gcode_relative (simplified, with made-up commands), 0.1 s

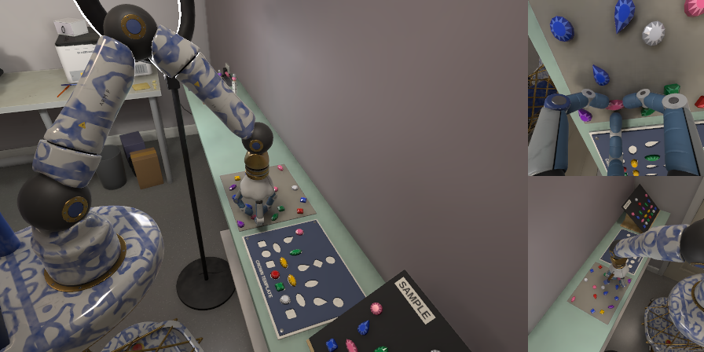R 463 -99 847, -1 0 -100, 44 -90 0, 23, tips 0 -19 133, 17 9 132, -17 10 133. Base. Camera 43 -568 1467, 55 58 -60, 73 -68 1

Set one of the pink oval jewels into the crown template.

G91 G1 X0.4 Y0.1 Z-1.1
